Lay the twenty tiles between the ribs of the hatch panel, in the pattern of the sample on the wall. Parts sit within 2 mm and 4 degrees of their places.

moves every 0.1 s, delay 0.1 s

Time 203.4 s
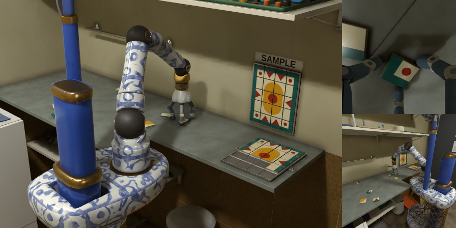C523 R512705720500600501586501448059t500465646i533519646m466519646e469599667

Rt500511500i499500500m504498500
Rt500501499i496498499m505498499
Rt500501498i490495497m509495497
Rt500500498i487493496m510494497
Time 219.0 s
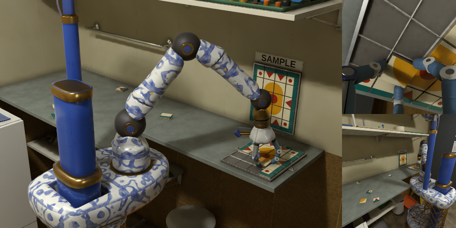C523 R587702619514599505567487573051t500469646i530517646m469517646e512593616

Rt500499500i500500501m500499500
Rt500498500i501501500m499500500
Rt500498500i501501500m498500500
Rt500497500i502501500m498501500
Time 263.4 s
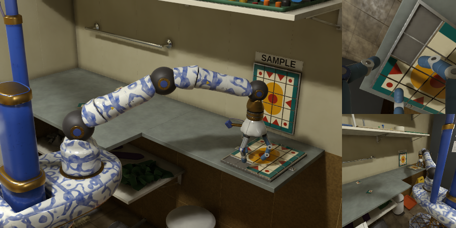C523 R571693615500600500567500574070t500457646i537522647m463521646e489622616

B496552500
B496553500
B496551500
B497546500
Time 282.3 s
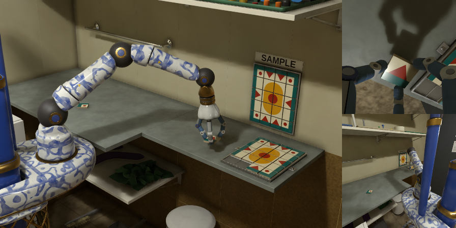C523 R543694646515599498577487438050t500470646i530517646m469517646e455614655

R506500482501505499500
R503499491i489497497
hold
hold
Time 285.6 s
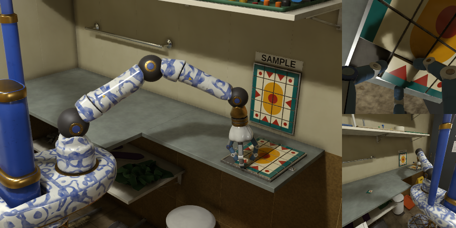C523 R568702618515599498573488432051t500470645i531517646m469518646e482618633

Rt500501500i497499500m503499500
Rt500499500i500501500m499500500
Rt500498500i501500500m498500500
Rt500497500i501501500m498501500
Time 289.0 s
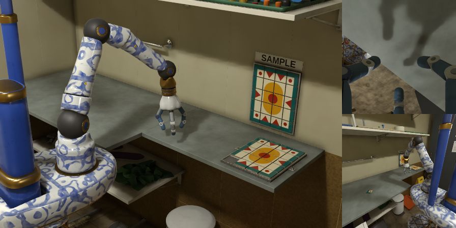C523 R497694676509600498590491457068t500457647i537521646m464521646e431588646

R449500542500494502500
R450499542500494502500
R450500542500493502500
R450500542500493502500
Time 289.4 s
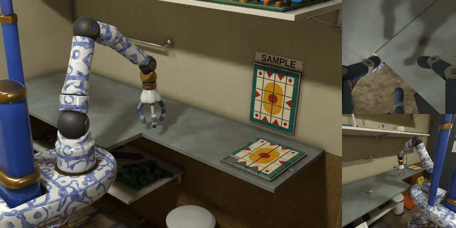C523 R476694694507600498594492466068t500457647i537521646m464521646e422587648

R450500542500494502500
R450500542500494502500
R450500542501494502500
R450500542501494502500
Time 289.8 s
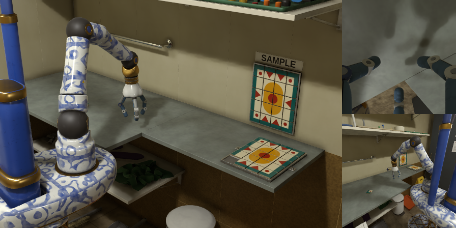C523 R455694711506600498597494474068t500457647i537521646m464521646e415589653

R450500541501494502500
R450500542501493501500
R450500541500493501500
R450501542500494502500
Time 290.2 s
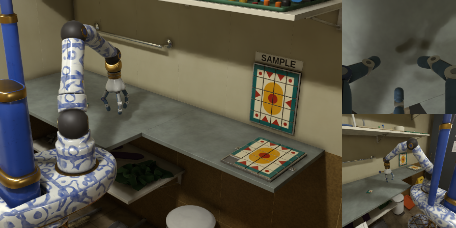C523 R433694729504600499599496484068t500457647i537521646m464521646e408595661

R450501542501494502500
R450501542501494502500
R449500542501493502500
R450501542501493502500
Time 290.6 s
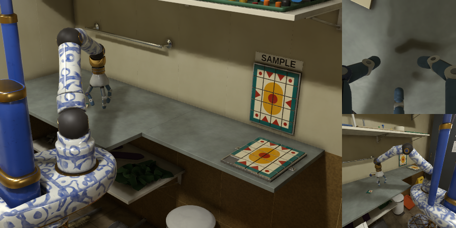C523 R412694746502600499600498493068t500457647i537521646m464521646e401605671

R451502541501494501500
R458503536501495501500
R466503529501496501500
R478502520502497501500
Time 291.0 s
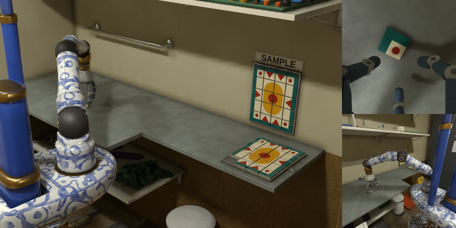C523 R394694761501600499600499500068t500457647i537521646m464521646e396620681

R486502512502498501500
R493501506501499501500
hold
hold
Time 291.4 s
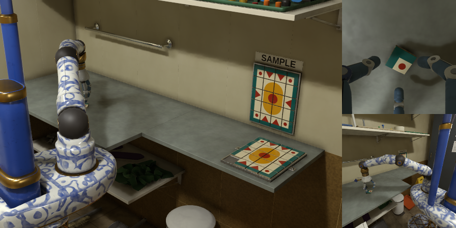C523 R390695764500600500600500502068t500457647i537521646m464521646e396624683

hold
R500509502
R500518503501500500500
R500521503
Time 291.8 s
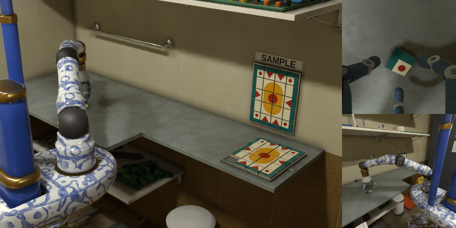C523 R390699765500600500600500502068t500457647i537521646m464521646e395625684

R500517501
R500513500
R500509499
hold
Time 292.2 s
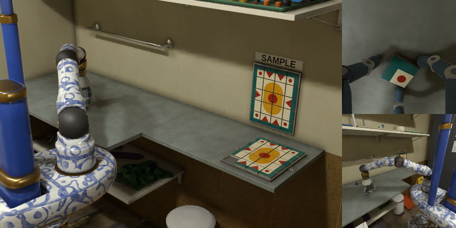C523 R390704765500600501600500502068t500458647i537521646m464521646e395627685

Rt500501500
hold
R501502500500500500500t500506500i495498500m504497500
Rt500511500i491495500m509494500
Rt500512500i490494500m510494500
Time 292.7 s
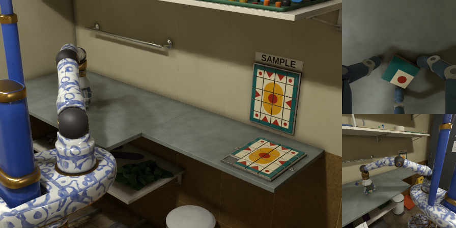C523 R390704765499600501600501502062t500462647i533519646m466520646e395627685

Rt500513500i490494500m510494500
Rt500507500i499500500m501500500
Rt500501498i494498498m506498498
Rt500504497i490495496m510495496
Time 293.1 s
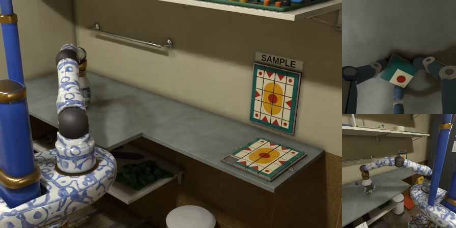C523 R390704765500600501600500502052t500470647i531518647m468518647e395627685

Ri489494496m512494496
Rt500505498i490495497m511495497
Rm510496498
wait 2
R499496500i490496498
R501490500
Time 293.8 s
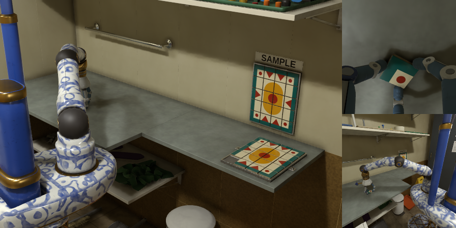C523 R390704765500600501600500502051t500469646i530516646m469517646e395627685

R507482499500499500500
R516479497500498500500
R529480494500497500500e509483493
R541482491500496500500
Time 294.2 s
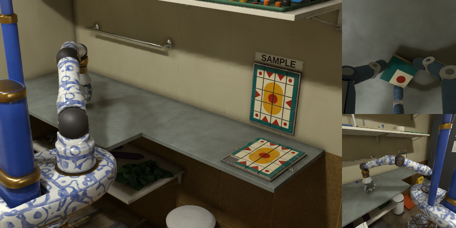C523 R394698764500600501600500504051t500469646i530516646m469517646e398622683

R553488486499495499500
R561495482499493499500
R565499479499493499500
R565499477499493499500
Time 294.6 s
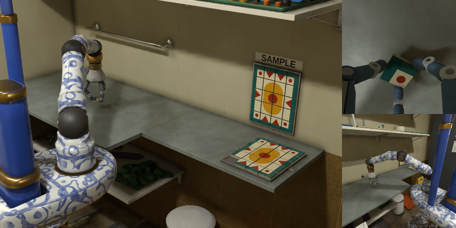C523 R417694758501600501599499512051t500469646i530516646m469517646e407613679

R565499475499493499500
R564499473499493499500t500504499i489496497m511497497
R563499471499493499500
R562499469499493499500
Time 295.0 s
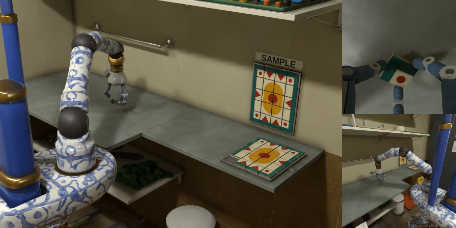C523 R444694748502600500597498522051t500469646i530516646m469517646e419607674

R561499467500493498500
R559500465499493498500
R558499463499493499500
R557500462499493499500i489497497
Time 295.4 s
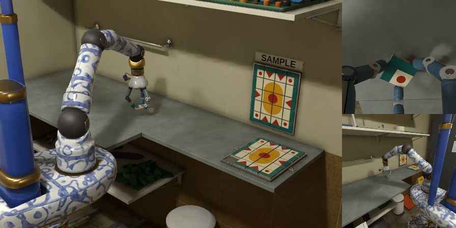C523 R469694734504600500595497532051t500469646i530516646m469517646e430602668

R556499460499493499500
R554500458499493499500
R554499457499493499500
R552499455499493499500e521498486
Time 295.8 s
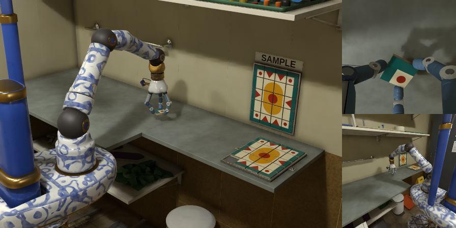C523 R493694717505600500591496542051t500469646i530516646m469517646e440600661

R550499453499493499500
R549500452499493499500
R548500450499493499500
R546500449499493499500
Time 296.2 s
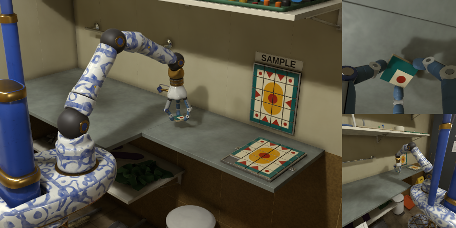C523 R514694698506600499586495551051t500469646i530517646m469517646e450600655

R544500447499493499500
R543500446499493499500
R541500445499493499500
R539499444500493499500
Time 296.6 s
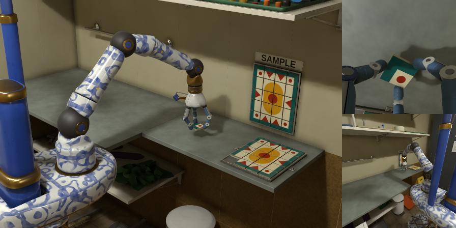C523 R532694676507600499580495560051t500469646i530517646m469517646e460601646

R537499442500493499500
R535499441499493499500
R533501440499493499500
R531501441499494498500
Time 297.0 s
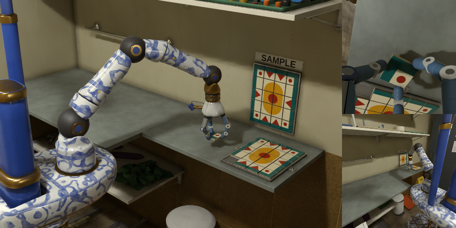C523 R548694652508600499573495568051t500469646i530517646m469517646e469604635

R525501447499495498500
R519501458499495499500
R513501471
R508502481499498499500i488497496
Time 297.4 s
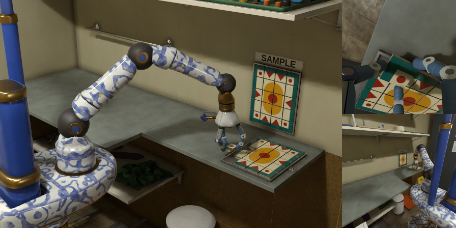C523 R558694631510600499567494574051t500469646i530517646m469517646e475607627

R503501491
hold
R500499500500500500500i489497497
hold
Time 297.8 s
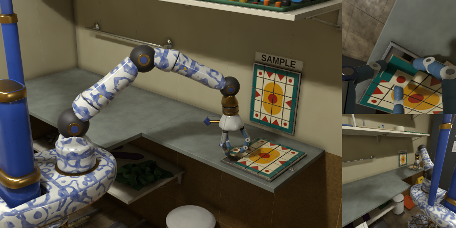C523 R559695628510599499567494574051t500469646i530517646m469517646e476607626

hold
R499506498501500499500
R499512496502500498500
R499514497t500503500e501501501
R500512499
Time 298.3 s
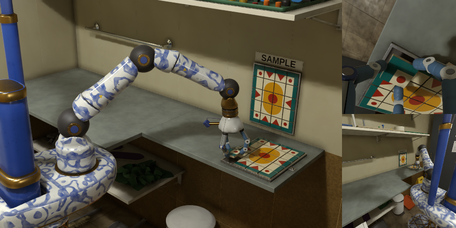C523 R559698627512599500566492574051t500469646i530517646m469517646e476607626

R499509501m512497497
R499506499
R498503500
R497501500t500503499i491498498m509497498
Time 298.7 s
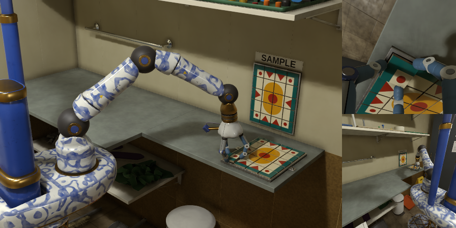C523 R559701627512599500566492574051t500469646i530517646m469517646e476608626

R497501500t500501500i497499500m503499500
Rt500499500i501500500m500501500
Rt500498500i502500500m500501500
Rt500497500i503500500m500501499
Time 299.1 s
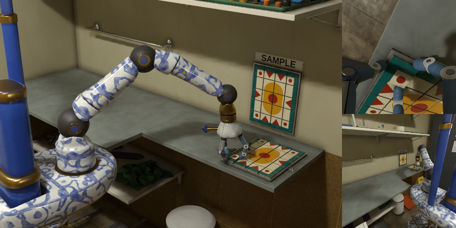C523 R558702627512599500566491574053t500469646i530518646m467518647e476607626

Rt500497500i503501500m499501499
Rt500493500i506503500m497503499
Ri505503501m497503500
Rt500495500i502502501
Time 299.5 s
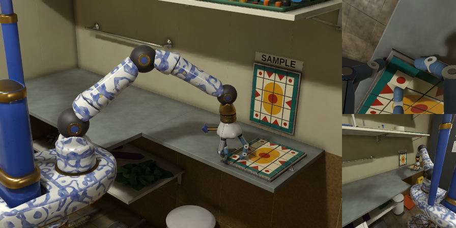C523 R558702627512599500566492574061t500463646i534519646m465519646e476607626

Rm500501501
Rm501500500
Rm502499500
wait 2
R500494500t500494500i505503500m495503500
R499487499t500488500i510506500m490506500
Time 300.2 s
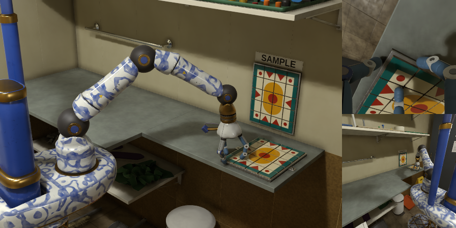C523 R558702627512599500566492574065t500460646i535520647m465520646e476607626

R493478499500500501500t500488500i510506500m490506500
R484472498500500502500
R472467497500500504500
R462464496500500506500
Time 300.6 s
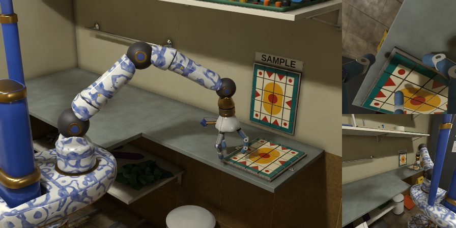C523 R553692626511599500567493574088t500448646i545526647m455526646e469600625

R458462496500500507500
R460462496500500507500
R469463497500500506500
R480466498
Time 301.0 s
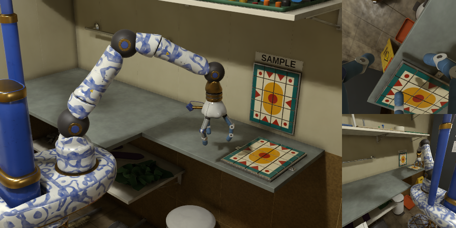C523 R537677624503600501567497574089t500447646i545526647m455526646e456590622

R490478499499500503500
hold
R500499500
hold
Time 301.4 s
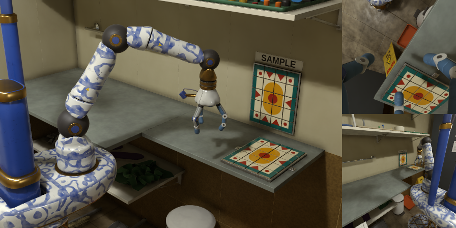C523 R533669624500600500567500574089t500447646i545526647m455526646e454589622

hold
hold
hold
hold
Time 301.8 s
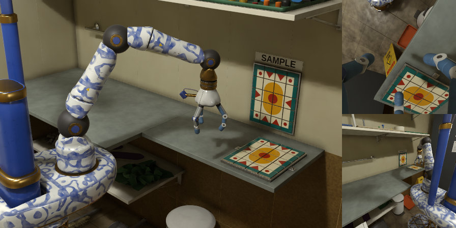C523 R533669624500600500567500574089t500447646i545526647m455526646e454589622

hold
hold
hold
hold
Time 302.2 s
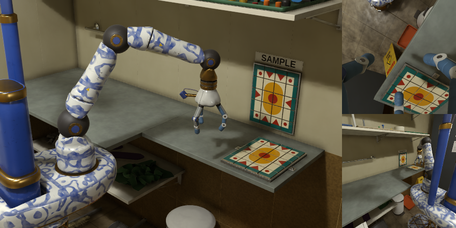C523 R533669624500600500567500574089t500447646i545526647m455526646e454589622

done
